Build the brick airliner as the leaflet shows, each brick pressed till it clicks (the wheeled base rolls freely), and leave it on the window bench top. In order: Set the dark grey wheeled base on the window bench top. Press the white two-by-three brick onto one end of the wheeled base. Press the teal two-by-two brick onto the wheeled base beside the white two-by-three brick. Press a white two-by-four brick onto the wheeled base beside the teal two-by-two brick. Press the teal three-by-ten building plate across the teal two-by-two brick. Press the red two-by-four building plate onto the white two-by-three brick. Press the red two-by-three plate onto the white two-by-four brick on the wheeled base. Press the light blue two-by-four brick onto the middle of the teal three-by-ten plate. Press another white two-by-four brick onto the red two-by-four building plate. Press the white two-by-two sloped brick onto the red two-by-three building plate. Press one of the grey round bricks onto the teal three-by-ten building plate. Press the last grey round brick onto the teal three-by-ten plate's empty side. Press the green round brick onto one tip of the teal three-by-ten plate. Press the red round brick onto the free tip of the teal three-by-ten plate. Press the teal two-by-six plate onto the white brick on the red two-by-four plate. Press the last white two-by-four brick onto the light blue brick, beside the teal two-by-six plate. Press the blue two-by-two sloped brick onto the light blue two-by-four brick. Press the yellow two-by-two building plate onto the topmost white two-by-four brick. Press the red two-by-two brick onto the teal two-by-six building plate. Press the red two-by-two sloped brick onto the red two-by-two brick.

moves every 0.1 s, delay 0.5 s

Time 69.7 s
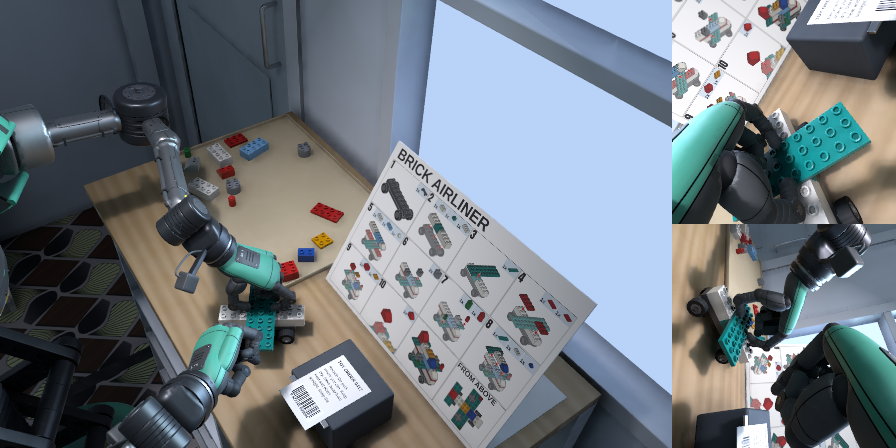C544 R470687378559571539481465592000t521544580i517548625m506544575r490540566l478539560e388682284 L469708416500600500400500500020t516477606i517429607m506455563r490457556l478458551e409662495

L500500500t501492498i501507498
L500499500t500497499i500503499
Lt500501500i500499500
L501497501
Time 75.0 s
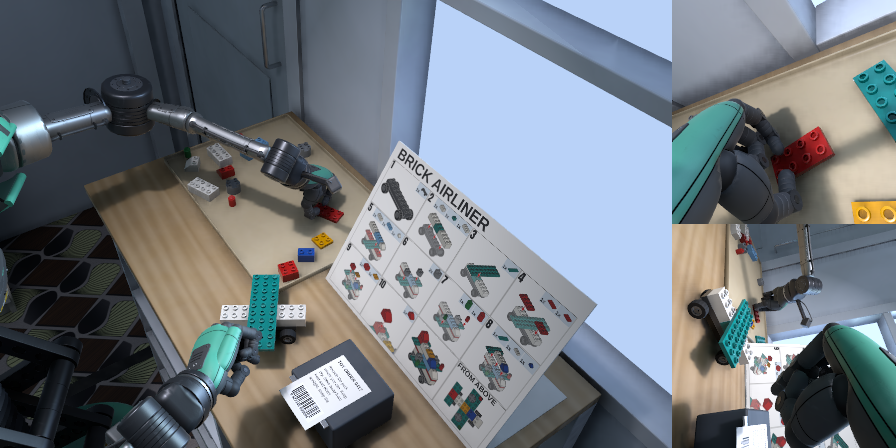C544 R470687378559571539481465592000t521544580i517548625m506544575r490540566l478539560e388682284 L492720492500600500449500414008t517469606i518437607m506456566r490460559l479461554e400664505

L495468488500512500500t501496498i501505498r500499499l500499499
L489466477500522501500t501497498i501504498r500499499l500499499
L485472469500530501500r500498499
L485480465499534500500t500496498i501505498e483491515
L484488463499535500500t500495497i501506497e483493514
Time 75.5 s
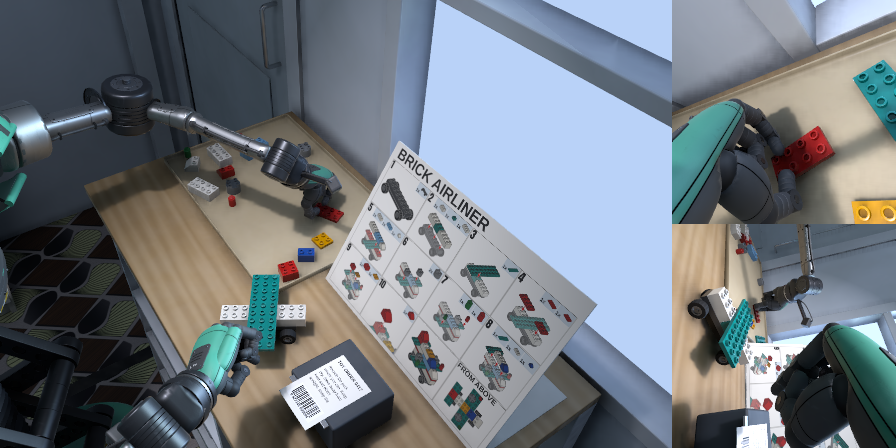C544 R471688378559571539481465592000t521544580i517548625m506544575r490540566l478539560e388682284 L492717492500600500448501414007t517469606i518438608m506456563r490459557l479459552e400663506

L484492463499536500500t500494497i501507497e484496512
L483495463499536501500t500493497
L484496463499536501500t500492496i501509496
L484497462499536500500i502509495
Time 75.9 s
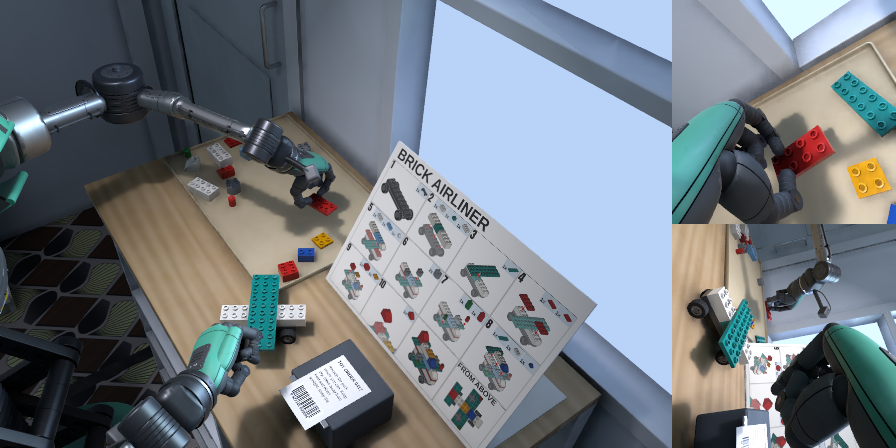C544 R470687378559571539481465592000t521544580i517548625m506544575r490540566l478539560e388682284 L488706484500600501427500432008t518469606i518437608m506455563r490458556l478458551e395660510

L484498463499536500500t501490496i502510495
L484499463499536500500
L484500463499536501500e503500498
L484500463499536501500e507500496
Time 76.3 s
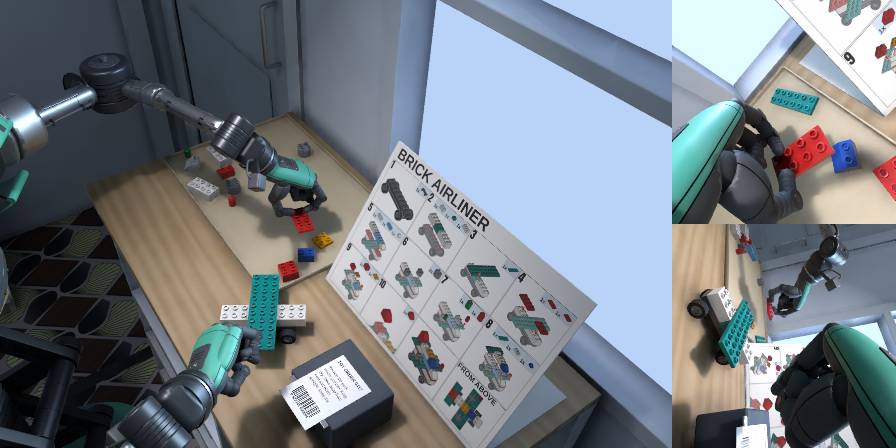C544 R470687378559571539481465592000t521544580i517548625m506544575r490540566l478539560e388682284 L481701466500600501401500483008t518469606i518437608m506455563r490457556l478458551e389658515

L485500463499536500500e510502493
L485500463499536500500
L485499463499536501500
L484501463499536501500
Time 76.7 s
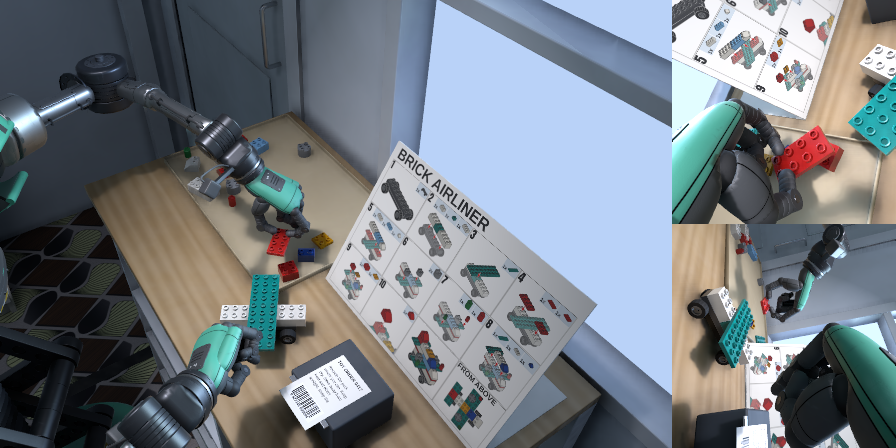C544 R470687378559571539481465592000t521544580i517548625m506544575r490540566l478539560e388682284 L474701451500600501406500535007t518469607i518438608m506455563r490457556l478458551e388659515

L484500463499535500500
L485500466499532500500
L487501471499529500500e520503479
L491505479500522500500t500491496
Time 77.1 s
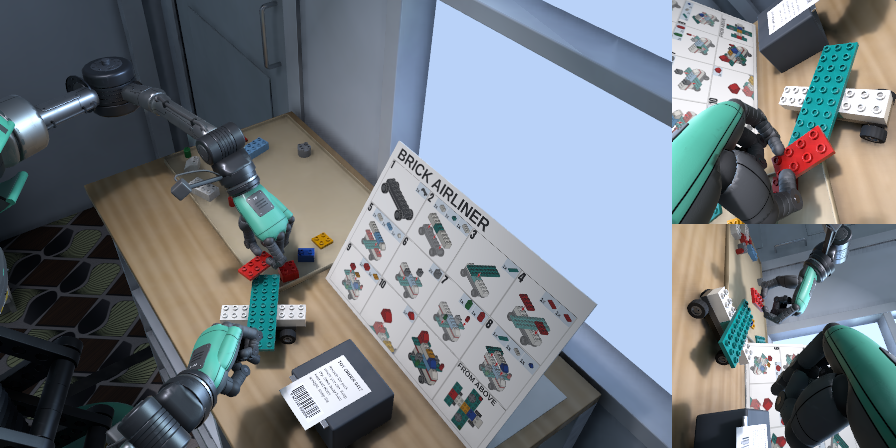C544 R470687378559571539481465592000t521544580i517548625m506544575r490540566l478539560e388682284 L469701437501600501431500573007t518469607i518438608m506455563r490457556l478458551e392659513

L494508486500515500500t500490495
L497505493t500491496i501509496
L498502498t500495497i501506497
L500500500500500500500t500496498i501505498
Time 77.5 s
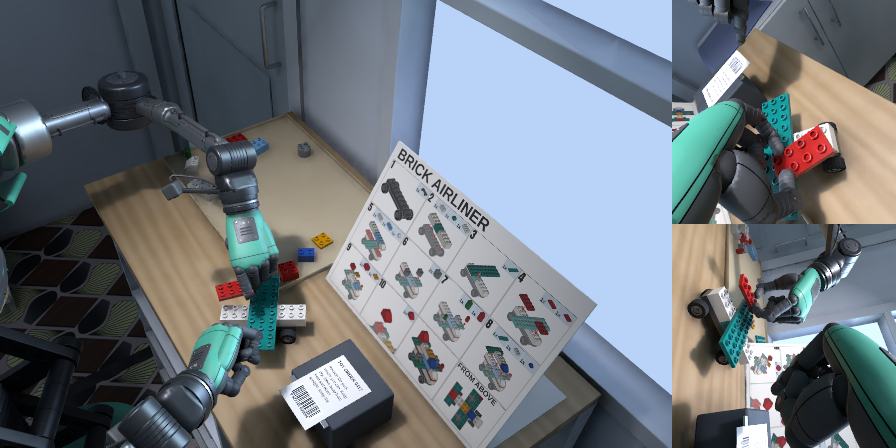C544 R470687378559571539481465592000t521544580i517548625m506544575r490540566l478539560e388682284 L461701420500600500479500598007t518469607i518438608m506455563r490457556l478458551e402663503

hold
Lm500500501
L500500501
L501503501498502499500
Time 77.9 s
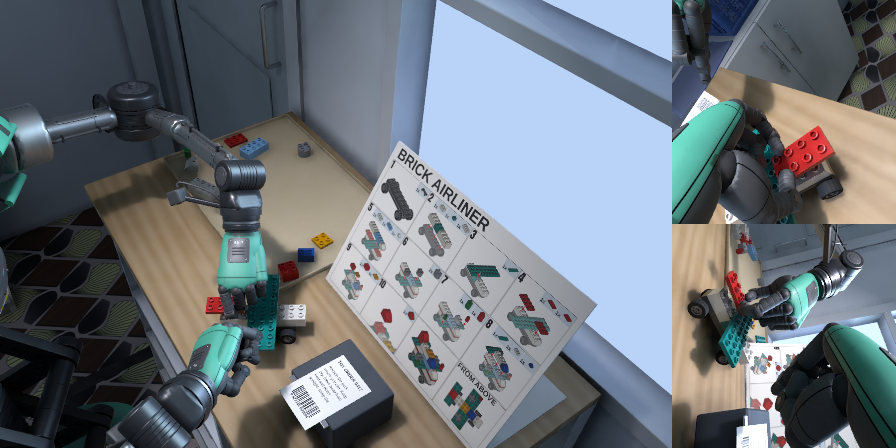C544 R470687378559571539481465592000t521544580i517548625m506544575r490540566l478539560e388682284 L459703415500600500498500600007t517469607i518438608m506455563r490457556l478458551e405664500

L503507502497503498500
L503507501498503499500
L501504501
L500502500
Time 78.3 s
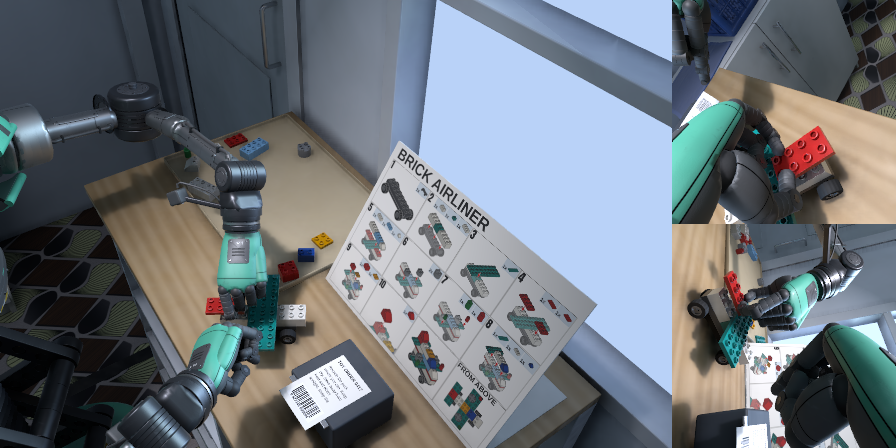C544 R470687378559571539481465592000t521544580i517548625m506544575r490540566l478539560e388682284 L459704415500600500498500600008t517469607i518438608m506455563r490457556l478458551e405664499

hold
L501500500
L501500500
hold
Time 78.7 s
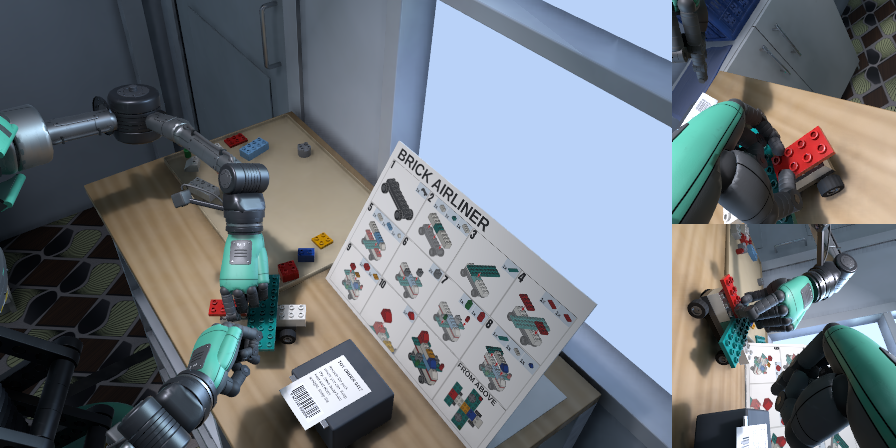C544 R470687378559571539481465592000t521544580i517548625m506544575r490540566l478539560e388682284 L460706415502600498502502600008t517469607i518438608m506455564r490457556l478458551e405666499

L500501500
L500501499
L500501499
L500501500
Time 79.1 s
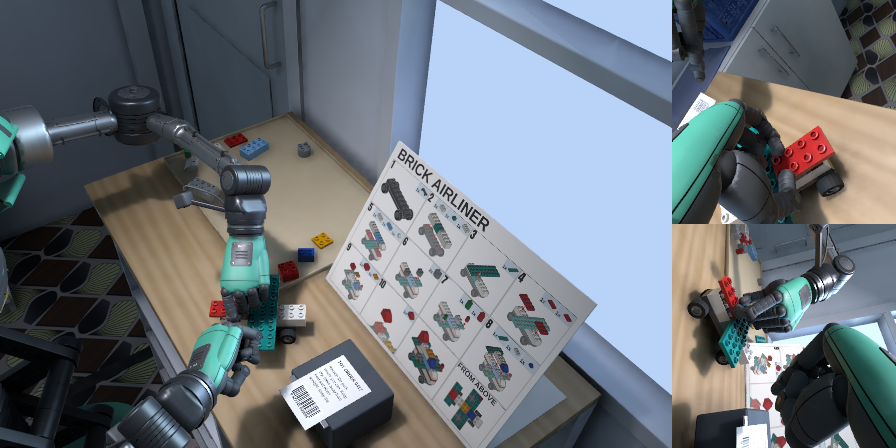C544 R470687378559571539481465592000t521544580i517548625m506544575r490540566l478539560e388682284 L460706415501600498502502600008t517469607i518438608m506455564r490457556l478458551e405666499

L499501501
Lt500495498i501506497
Lt500494498i501507497
L500501500t500495498i501506497m500500499
